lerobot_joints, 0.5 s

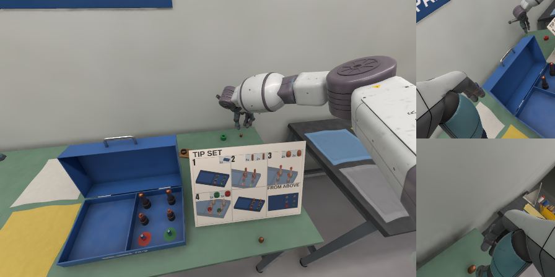R joints 116 30 -120 69 -115 81 -63, 894 -342 87, -1 -6 -100, 32 -95 5, 30, tips 21 33 153, 30 83 155, 6 83 155. L joints 79 110 -52 125 108 -52 -10, 487 496 357, 1 1 -100, -90 44 -1, 119, tips 22 14 152, 30 -130 154, 6 -130 154. Torso joints 479. Base. Head -10 42. Camera 198 -14 649, 73 -13 -67, -17 -98 0
{"right_j1.pos": 115.7, "right_j2.pos": 30.4, "right_j3.pos": -120.1, "right_j4.pos": 68.9, "right_j5.pos": -114.7, "right_j6.pos": 81.0, "right_j7.pos": -62.6, "right_grip.pos": 25, "right_thumb_x.pos": 21.4, "right_thumb_y.pos": 32.9, "right_thumb_z.pos": 153.1, "right_index_x.pos": 30.1, "right_index_y.pos": 83.2, "right_index_z.pos": 154.7, "right_middle_x.pos": 6.1, "right_middle_y.pos": 83.4, "right_middle_z.pos": 154.8, "left_j1.pos": 79.3, "left_j2.pos": 109.8, "left_j3.pos": -51.6, "left_j4.pos": 124.6, "left_j5.pos": 107.8, "left_j6.pos": -51.7, "left_j7.pos": -10.0, "left_grip.pos": 100, "left_thumb_x.pos": 21.5, "left_thumb_y.pos": 13.7, "left_thumb_z.pos": 151.9, "left_index_x.pos": 29.9, "left_index_y.pos": -129.6, "left_index_z.pos": 153.6, "left_middle_x.pos": 5.8, "left_middle_y.pos": -130.1, "left_middle_z.pos": 154.5, "t1.pos": 479.4, "forward.pos": 0.0, "left.pos": 0.0, "turn_left.pos": 0.0, "pan.pos": -10.0, "tilt.pos": 41.9}

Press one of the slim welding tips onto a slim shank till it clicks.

{"right_j1.pos": 112.3, "right_j2.pos": 29.0, "right_j3.pos": -120.4, "right_j4.pos": 66.1, "right_j5.pos": -115.8, "right_j6.pos": 78.7, "right_j7.pos": -61.6, "right_grip.pos": 25, "right_thumb_x.pos": 21.4, "right_thumb_y.pos": 32.7, "right_thumb_z.pos": 153.1, "right_index_x.pos": 30.2, "right_index_y.pos": 82.6, "right_index_z.pos": 154.7, "right_middle_x.pos": 6.1, "right_middle_y.pos": 83.3, "right_middle_z.pos": 154.9, "left_j1.pos": 79.3, "left_j2.pos": 109.9, "left_j3.pos": -51.6, "left_j4.pos": 124.7, "left_j5.pos": 107.8, "left_j6.pos": -51.7, "left_j7.pos": -10.0, "left_grip.pos": 100, "left_thumb_x.pos": 21.5, "left_thumb_y.pos": 13.7, "left_thumb_z.pos": 151.9, "left_index_x.pos": 29.9, "left_index_y.pos": -129.6, "left_index_z.pos": 153.6, "left_middle_x.pos": 5.8, "left_middle_y.pos": -130.1, "left_middle_z.pos": 154.5, "t1.pos": 479.4, "forward.pos": 0.0, "left.pos": 0.0, "turn_left.pos": 0.0, "pan.pos": -9.9, "tilt.pos": 41.9}
